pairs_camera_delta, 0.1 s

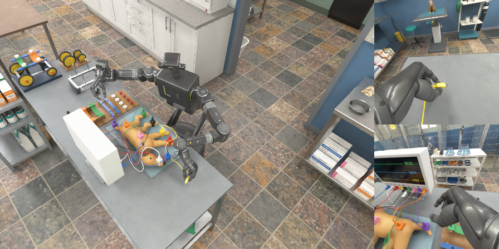R -557 -178 1683, 40 88 25, -77 47 -44, 10, tips 15 29 125, 15 65 126, 6 44 74, -10 40 66, -21 39 60. L 3 328 1543, -23 89 41, -91 -34 24, 0, tips 15 -35 124, 16 -56 125, 6 -44 70, -10 -40 62, -21 -39 56. Base. Camera 1446, 5 -65 -76

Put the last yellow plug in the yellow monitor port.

R: position x=+0 y=+0 z=+0 grip=-1 thumb thumb_x=+0 thumb_y=+0 thumb_z=+0 index index_x=+0 index_y=-1 index_z=+0 middle middle_x=+0 middle_y=+0 middle_z=+0 ring ring_x=+0 ring_y=+0 ring_z=+0 little little_x=+0 little_y=+0 little_z=+0 | L: position x=-4 y=-38 z=-39 rotation rx=-2.2 ry=+0.0 rz=+2.8 grip=-1 thumb thumb_x=+3 thumb_y=-24 thumb_z=-10 index index_x=+5 index_y=+23 index_z=-11 middle middle_x=+0 middle_y=+0 middle_z=-2 ring ring_x=+0 ring_y=+0 ring_z=-3 little little_x=+1 little_y=-1 little_z=-2 | base forward=+0 left=+0 turn_left=+0.0
